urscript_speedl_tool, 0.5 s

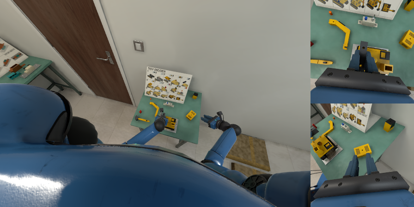R 400 795 319, -43 65 63, 82 0 57, 25. L 66 823 333, 18 80 58, 95 0 -30, 20. Base. Camera 933, 0 87 50, 100 0 0

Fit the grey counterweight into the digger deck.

speedl(in_tool([0.000, 0.000, 0.000, 0.00, 0.00, 0.00]), a=5) # right
rq_move(187) # right
speedl(in_tool([-0.027, -0.007, 0.026, 0.00, 0.00, -0.01]), a=5) # left
rq_move(229) # left
set_base([0.000, 0.000, 0.000])
